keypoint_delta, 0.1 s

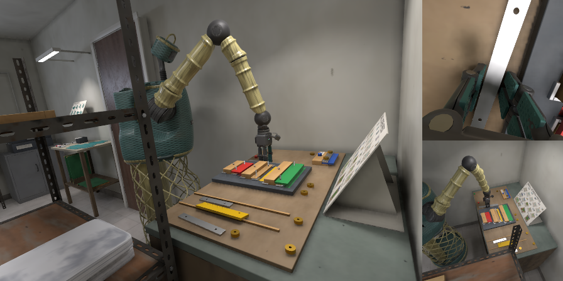R 258 370 1155, 0 100 1, -68 1 -73, 34. Camera 404, -2 19 98, 99 12 0

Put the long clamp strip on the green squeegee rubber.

R499503500501499500501499500
